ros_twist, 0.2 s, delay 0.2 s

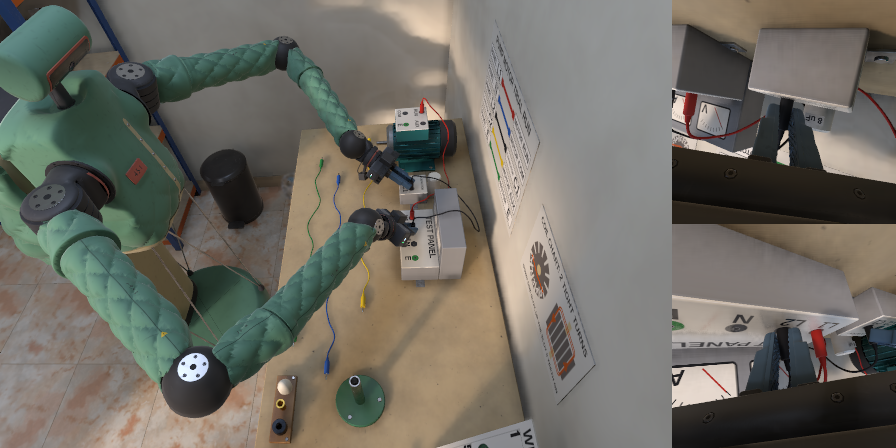R 877 -103 883, 54 47 -70, -65 76 0, 12. L 883 81 871, 79 -46 -41, 50 87 0, 11. Base. Camera 830 -833 1842, -13 61 -78, 99 5 -13

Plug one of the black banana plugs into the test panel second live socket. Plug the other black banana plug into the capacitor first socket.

right_twist: {linear: {x: -0.002, y: 0.000, z: -0.002}, angular: {x: 0.00, y: 0.00, z: 0.00}}
right_gripper: {position: 0.027}
left_twist: {linear: {x: -0.002, y: -0.001, z: -0.002}, angular: {x: 0.00, y: 0.00, z: 0.00}}
left_gripper: {position: 0.022}
cmd_vel: {linear: {x: 0.000, y: 0.000}, angular: {z: 0.00}}
